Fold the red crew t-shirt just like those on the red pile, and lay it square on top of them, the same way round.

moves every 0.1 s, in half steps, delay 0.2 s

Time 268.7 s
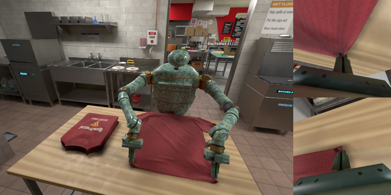C526 R480667377495586449402506519003e459602471 L588666357485586450598506480004e644615440

R493494503496502492500 L504496498499500509500
L503496499
hold
R497498501
hold
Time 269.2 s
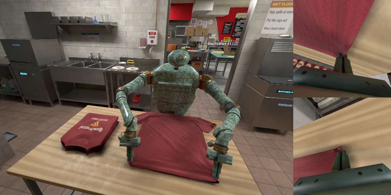C526 R479666377501584446403514519003e456603474 L589664356478584450597514481004e646615440

hold
hold
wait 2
L500490500499500497500
R502500501 L497482501499500494500
R502502501 L493476503497500493500
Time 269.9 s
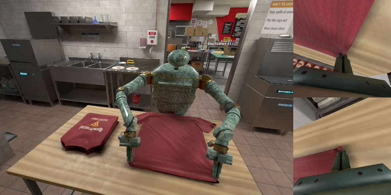C526 R478665377501584446403514519003e456603474 L589664356478584450597514481004e646615440

R503502499 L489474505497500493500
R503502499 L485472504497500491500e490478490
R503502502 L481472504497500491500
R502502501 L474472506498500489500
R502502501 L468476507498500489500
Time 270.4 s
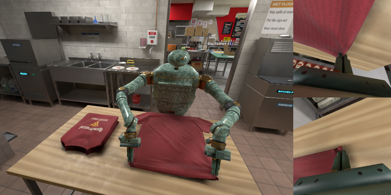C526 R479666377501584446403514520003e457604474 L587658356484584448598507481004e645612439

L460478509496500488500
L449478511496500488500
L442482514496500488500
L438488513495500487500
L437496515495500487500
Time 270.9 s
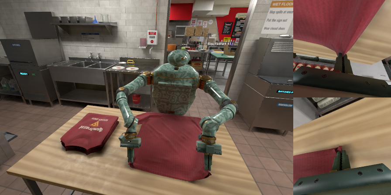C526 R479667377501584446403514520003e457604474 L576653358493584446598496481004e637608436

L438504513495500487500
L441510513496500488500
L445514513496502488500
L455516513495502489500
L464518510495500489500
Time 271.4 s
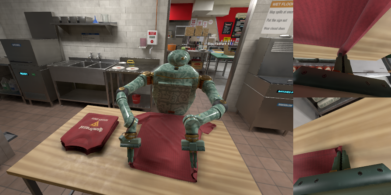C526 R479667377501584446403514520003e457604474 L561654362502582443597484481004e620607435

L473522508495500489500
L478524507495500489500
L484524506497500491500
L488522504498502492500
L491520503497502493500
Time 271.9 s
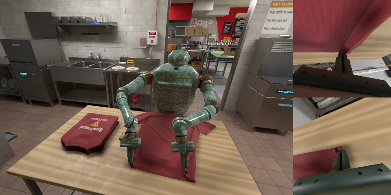C526 R479667377501584446403514520003e457604474 L552659364510579440595474481004e608610436

L493518503497500493500
L498510503
hold
hold
hold
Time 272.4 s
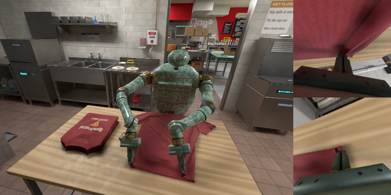C526 R479667377501584446403514520003e457604474 L551664364514578439593469482004e603612438

L499498502502500504510
L497496501502500508500
L494496501502500511500
L492498502503500514500
L481500506501500516500
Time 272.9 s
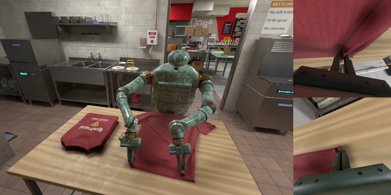C526 R479667377501584446403514520003e457604474 L550663364511579439594473481014e604612438

L470498509503500517500
L462498510503500517500
L460498512503500517500
L463498511503500517500
L468494512501500516500
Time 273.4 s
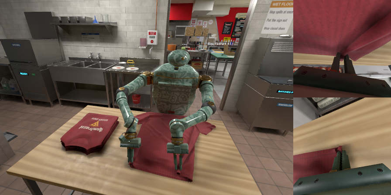C526 R479667377501584446403514520003e457604474 L543663366500581442597487481014e604612438

L472492512503500514500
L474490514504500512500
L482492509502500508500
hold
hold
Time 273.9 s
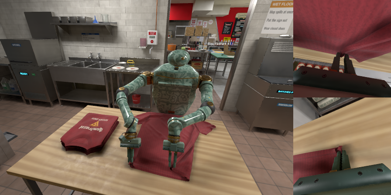C526 R479667377501584446403514520003e457604474 L536662369490582444598499481014e603613438

hold
L502500501
hold
L502500501
L502500501
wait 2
L502488504501500503500e511490495
L505478506502500504500
L509468508504500505500
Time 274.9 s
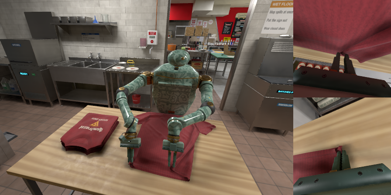C526 R479667377501584446403514520003e457604474 L535662369489582444598500481014e603613438

L510466510504500505500
L515466510503500507500
R502494501 L519468511504500508500
R504484501501500506500 L524472511505500506500
R510474500500500510500 L528478509504500505500
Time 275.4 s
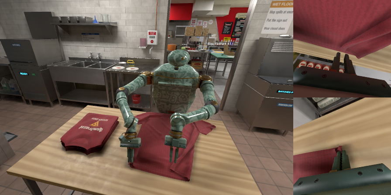C526 R479667377501584446403514520003e457604474 L538655371485583446598505481014e609610436

R520462499500500514500 L540482508504500505500
R528456498500500517500 L557486505505500503500
R539458495502500518500 L571486502505502503500
R548470494503500517500 L579488501505502503500
R555478494503500517500 L585492500
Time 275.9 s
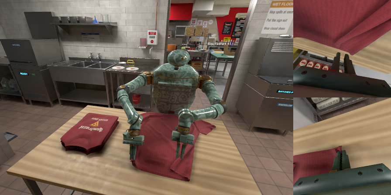C526 R483660376493584446402505520003e459598471 L547650373481584449598510481014e622609435

R559486492500500517500 L582494500504500501500
R562496491500500517500 L573496499506500502500
R562506491500500517500 L560496500
R553512493501500516500 L550498501
R545516494501500516500 L541500504
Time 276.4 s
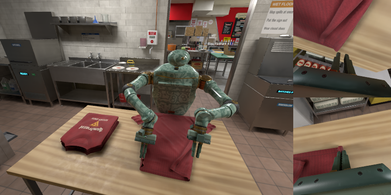C526 R497655374481583447402489520003e472594464 L568648373479585452597513480014e641608437

R534520496500498514500 L534500504
R528522498500498514500 L528502502
R520524499501500513500 L523502501
R516524499500500510500 L519502504
R510522500500500507500 L516502501
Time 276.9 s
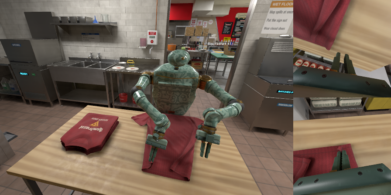C526 R508659372470580448405476519003e486596459 L578648373479586453597514480014e649609440

R506520502500500507500 L511502502
R503512502 L506502502
hold
hold
hold
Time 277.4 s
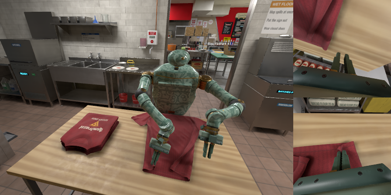C526 R511665372464578448407469519003e493599458 L582649373479586453597514480014e652609441

hold
hold
L499496502
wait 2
L500498500
hold
R499498502500500500513
hold
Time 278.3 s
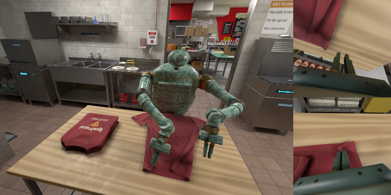C526 R511665372464578448407469519003e493599458 L582649373479586453597514480014e652609441

hold
hold
hold
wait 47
R501488506501500496500 L477500499499500502500
R505476511500500490500 L453502494499500502496
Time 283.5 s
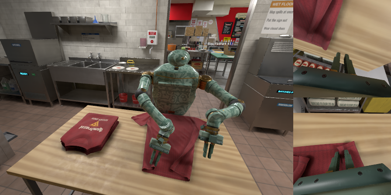C526 R510665372464578448407469519016e493599458 L582649373479586453597514480014e652609441

R503468514497500486500 L434504494496500502500
R501468516495500482497 L428506492496498502500
R503474514496500478500 L424512491495498504500
R499484512495500475496 L425514490495500504497
R485494511494500469500 L431520491493500503500
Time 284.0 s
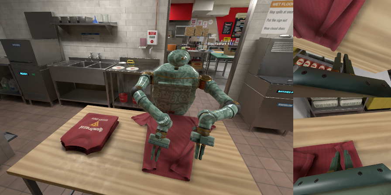C526 R511659375473580447404480519013e486595459 L568650371477584451597515481009e642610438

R472500512493500464500 L438522494492500504495
R467504513493500461500 L452526496e462510498
R470506511493500464500 L463528497495498504500
R481512506496500478500 L475530498
R492518504498500492491 L486532500
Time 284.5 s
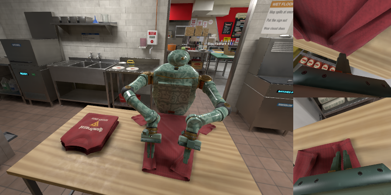C526 R506658378497581442403511520009e468598466 L552656369475581447597517481000e628613436

R499524502 L496530499
R499528502 L499524502
R499528502 L499520502
R499524502 L501514503
R500512500 L502508501
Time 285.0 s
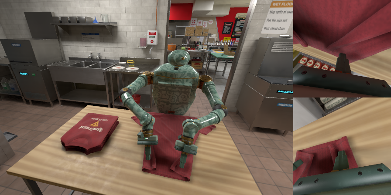C526 R504665378503581441403517519000e463603469 L549664368475581446597518481000e624617437

R502504501
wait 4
R500500500 L502500501
hold
L504500501
L508500498
L512500496
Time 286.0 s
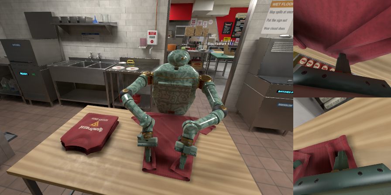C526 R504667378503581441403517519000e464606469 L549666369475581446597518481000e624618438

L516498494
L520498492
L524500490
L528500488
L528500488
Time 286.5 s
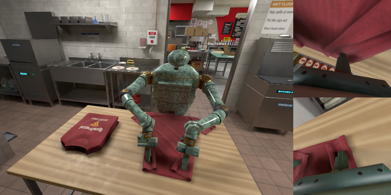C526 R504667378503581441403517519000e464606469 L552665367475580446597518481000e627618438

L528498488
L527498489
L521498490
L512500496
hold
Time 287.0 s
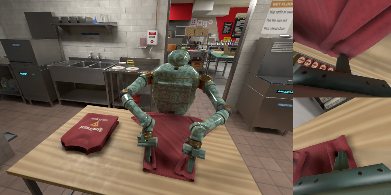C526 R504667378503581441403517519000e464606469 L560665364475580446597518481000e631618438

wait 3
L500500500
hold
hold
R500500500498500499500 L500500500498500499500
R499500497497500501500 L499500497496500499500
R499500494496500502500 L498500496494500501500
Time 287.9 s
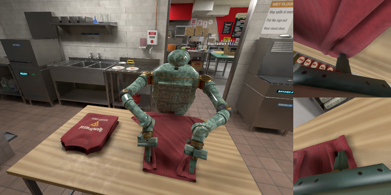C526 R504667378503581441403517519000e464606469 L561666363475580446597518481000e632618438

R498500492494500501500e504498498 L500500490494500501500
R497500486494502501500e505498496 L499500487494498501500
R496500481494502501500 L498500482492498502500
R495502475494502501500 L497502476492498502500
R495500472494500501500 L496500471493500500500
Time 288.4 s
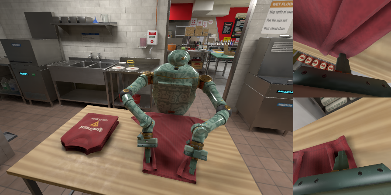C526 R504667376502578438403517519000e464605469 L561666361475578442597517481000e631618438

R495500468494500501500 L493500468494500501500
R492500466494502501500 L494500467494498501500
R493500464494502501500 L494500467494498501500
R492500466 L494500467494500501500
R494500467496500499500 L494500467494500501500
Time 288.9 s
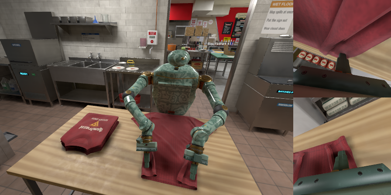C526 R502667368500575434403517520000e469607467 L559666353475574438597517481000e626618438

R494500469 L496500471494500501500
R497500476497500501500 L496500478
R497500486 L497500486497498501500
hold
hold
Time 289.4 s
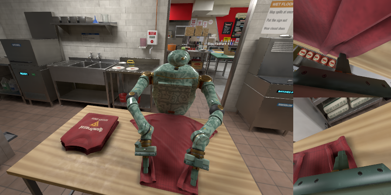C526 R501667361500574432403518519000e476609464 L558665346474571435597517480000e619618437

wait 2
R500500500
R500496500 L502496501
R502486501 L502488504503502499500
R501474503 L503478507
R501466506 L504468512503500499500
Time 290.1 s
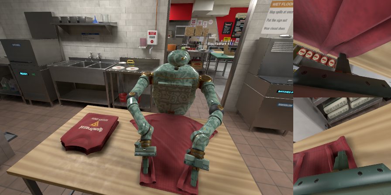C526 R500667360500574432403518519000e476609464 L558665346474571434597517481000e618617437

R500466510503500499500 L505466518504500501500
R503466514 L505466521506500499500
R505466518504498501500 L509466523506502499500
R504468522504498501500 L510468528507502497500
R501472527507498500510 L515474535509502497510
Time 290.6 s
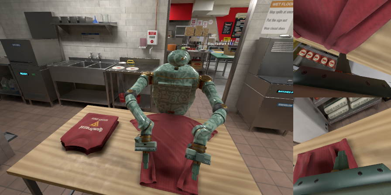C526 R501659363500574433403518519000e473605464 L559657350474574437597517481000e623615436

R496476538513498499508 L522476542513502495508
R487478551519498501500 L534476550517502492511
R475478568521498502505 L550476558520502492500e555476504
R467478584521498502510 L563478564520502492514e569474509
R458480597522498500500 L572482571520502492500
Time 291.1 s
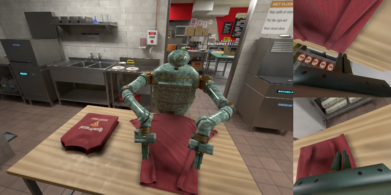C526 R499652372501581441403515520006e466598467 L565651360477581446597515481011e633612436

R453484604523496501505 L579484576520502492505
R451486607523496501500e436466558 L582486578521502490500
R453490608523498501505e442468560 L581490577521502490505
R456494603521498502500 L575494575520502492500
R462500595521498502503 L570498572518502491503
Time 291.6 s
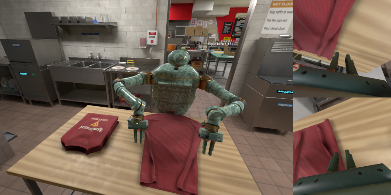C526 R488648398501590457402511519026e449589479 L585647379483590461598511481026e652606440

R465502590521498502500 L566502570518502491500
R467504587518498502503 L564504570516500491503
R468506582516500501500 L559506567516500491500
R469508581516500501503 L558508564515500493500
R471510575515500503500 L554510559515500493500
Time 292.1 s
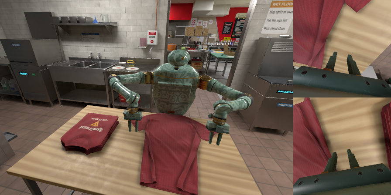C526 R479648421501596472402506519032e438586493 L602647397489596474598506481032e668602449

R473512571515500503500 L551512557515500493504
R475512565513500502500 L546512553512500493500
R478512560512498501504 L544512549511500495500
R480512554511498502500 L540512544511500495500
R481512550511500502500 L536512539509502494504
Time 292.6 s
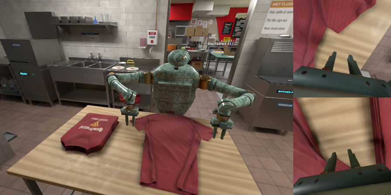C526 R472651440499599484402503520039e432586505 L615650411495599485598502481036e679600458

R483510542509500501500 L531510533508502496500
R490508532507500500500 L521508526507500497500
R495504518 L510504514
hold
hold
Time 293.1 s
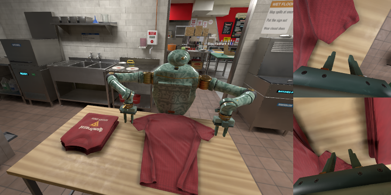C526 R469653451499600491402500520039e429587513 L623653420498600491598500480040e685599465

hold
B497500500
B485500500
B469500500
B455499500
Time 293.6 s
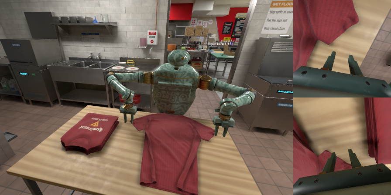C526 R469654451499600492402500520039e429587514 L623653420498600492598500481040e685599465

B449499500
B451499500
B459500500
B474500500
R499500497
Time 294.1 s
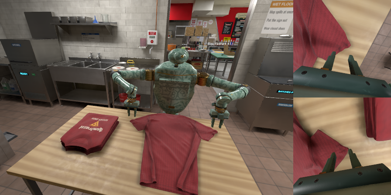C526 R473653475499600491402500520039e432587535 L627653444498600491598500481040e689599486

hold
hold
hold
hold
hold
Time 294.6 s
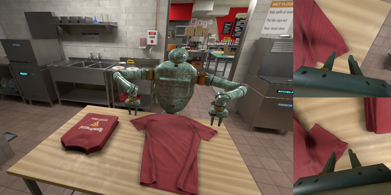C526 R474654478499600492402500520039e434587541 L628653447498600492598500481040e690599492

hold
R498510499500500500503 L502512501
R497524498 L504524501500500500503
R495538497 L506536502
R495544494 L507542500
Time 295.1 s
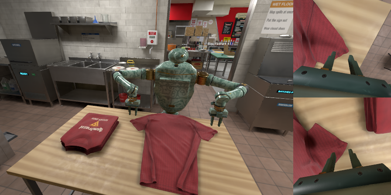C526 R474655478499600491402500520042e434587541 L629654448498600492598500480041e690599493

R495546494 L506546502
R495544494500500500503 L507546500
R493540495 L504540501
R495530497 L504530501
R498518499 L502516501
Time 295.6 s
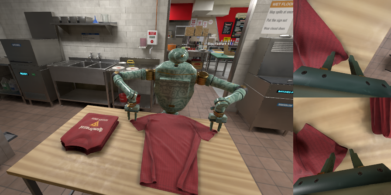C526 R472667476498600492402500519045e434592539 L630666447498600492598500481043e690603494

L502506501
hold
L502504501
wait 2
R500504500500500500495 L502504501499500497494
hold
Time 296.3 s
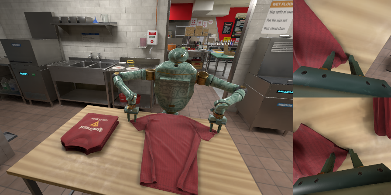C526 R472669476499600492402500519045e435593538 L630668447497600492598501481043e690604494

R499504502499500502497
hold
hold
R499504502502500501500
R499504502502500501494 L503504499501500498494
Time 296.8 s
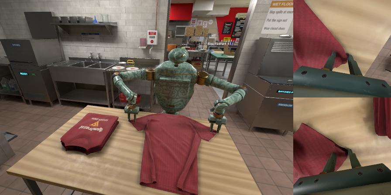C526 R472669476499600491402501519038e435593538 L630668447498600491598501481038e690604494

hold
hold
hold
R499504502502500501495 L502504501499500497494
hold
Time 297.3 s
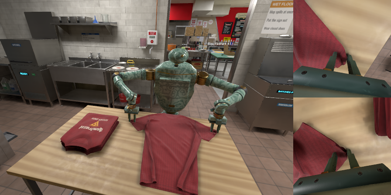C526 R472669476499600491402501519032e435593538 L630668447498600492598501481032e690604494

hold
hold
R499504502499500502493 L502504501500500500494
hold
hold
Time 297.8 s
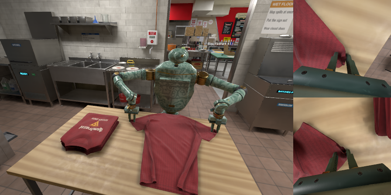C526 R472669476499600492402501519021e435593538 L630668447498600491598500481021e690604494

R499504502502500501500
R499504502502500501495 L502504501501500498494
hold
hold
hold
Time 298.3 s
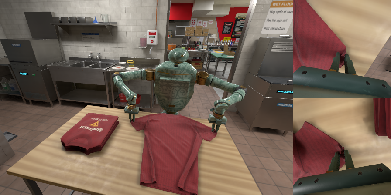C526 R472669476499600491402501519016e435593538 L630668447497600492598501481015e690604494

R499504502502500501494 L502504501499500497495
hold
hold
hold
R499504502500500500496 L500504500500500500496
hold
